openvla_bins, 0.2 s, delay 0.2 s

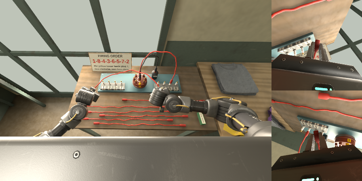R 175 15 763, 31 -9 94, -88 35 33, 16. L -300 11 793, -19 -12 97, -84 -50 -23, 16. Base. Head 0 60. Camera 818, 0 -50 -87

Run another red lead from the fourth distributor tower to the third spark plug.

100 111 134 147 121 147 0 139 121 130 144 146 112 0 128 128 128 128 128
